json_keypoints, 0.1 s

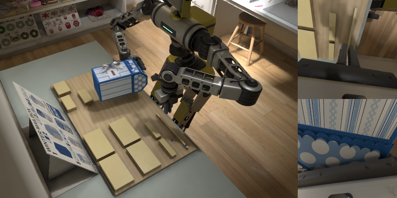R 295 32 140, 19 98 1, 38 -7 -92, 105. L 313 288 145, -1 1 -100, -100 7 1, 6. Base. Camera 854 924 1018, -41 -59 -70, -83 56 2
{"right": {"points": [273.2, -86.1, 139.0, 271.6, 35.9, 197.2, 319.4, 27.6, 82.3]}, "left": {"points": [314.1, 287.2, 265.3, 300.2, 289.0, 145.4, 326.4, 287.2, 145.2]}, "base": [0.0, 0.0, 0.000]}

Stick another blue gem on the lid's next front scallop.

{"right": {"points": [273.1, -86.0, 139.1, 278.2, 34.9, 181.3, 312.7, 28.9, 98.4]}, "left": {"points": [311.8, 309.0, 253.3, 294.1, 310.8, 133.4, 327.8, 308.8, 133.2]}}
